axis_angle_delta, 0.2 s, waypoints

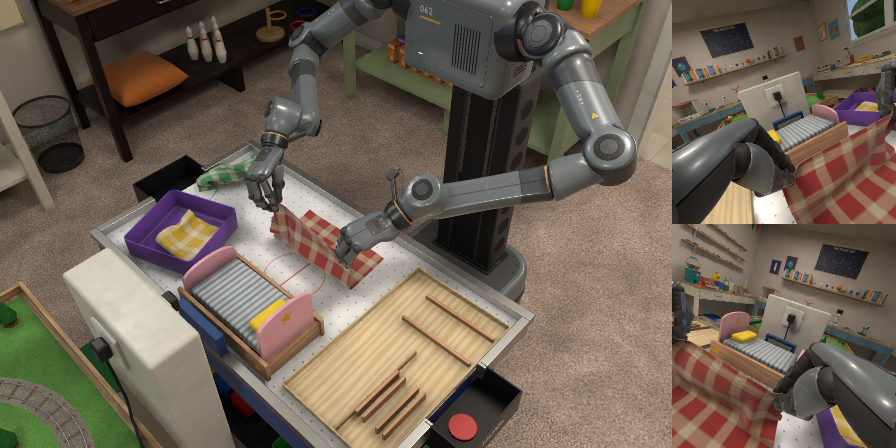R 598 -124 116, 21 40 -89, 96 11 28, 0, tips 16 38 124, 24 50 125, 6 47 125, -13 48 121. L 600 102 119, 22 -40 -89, -95 13 -29, 0, tips 15 -39 124, 24 -49 125, 6 -49 125, -13 -48 121. Base. Camera 1235 751 1070, -50 -52 -69, -70 72 -4

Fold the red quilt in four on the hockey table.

right position: -2.6 -0.3 -1.4; rotation: -0.41 -0.89 -0.23 4.3; thumb: 0.4 2.6 -1.1; index: -0.1 -1.6 -0.7; middle: 0.0 -0.7 -0.4; ring: -0.1 0.1 0.0
left position: -2.9 -0.3 -1.4; rotation: 0.15 -0.84 -0.52 4.5; gripper: 0.1; thumb: 0.5 -2.7 -1.1; index: -0.1 1.5 -0.7; middle: 0.0 0.9 -0.4; ring: 0.0 -0.1 0.0
base: 0.0 0.0 0.0
